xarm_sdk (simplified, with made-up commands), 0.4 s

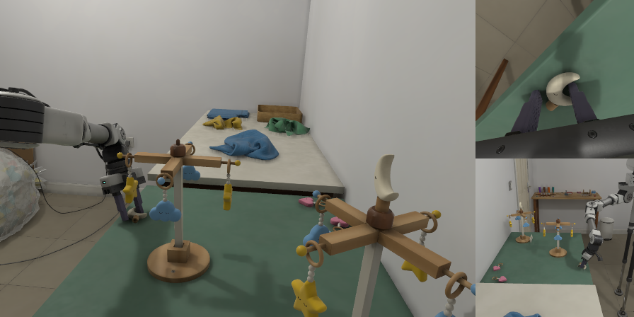R 532 546 15, 32 -14 -94, 40 92 0, 41. Base. Camera 992 -202 456, -20 93 -30, 97 23 5
arm.set_servo_cartesian([531.6, 545.7, 15.1, -179.9, 20.6, 156.8])
arm.set_gripper_position(314)
base.move(0.0, 0.0, 0.0)

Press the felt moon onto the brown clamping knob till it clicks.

arm.set_servo_cartesian([531.4, 545.9, 15.5, -180.0, 20.6, 156.8])
arm.set_gripper_position(5)
base.move(0.1, 0.1, 0.0)
